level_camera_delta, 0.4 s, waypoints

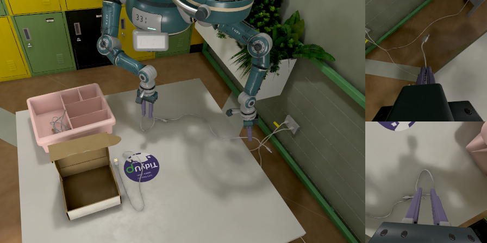R -67 946 926, 0 100 0, -91 0 42, 22. L 412 983 858, 31 95 -7, -19 0 -98, 3. Camera 1762, 7 72 69, 99 -10 0

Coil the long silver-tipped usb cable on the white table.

R500500499500600501500 L500500500500500500497
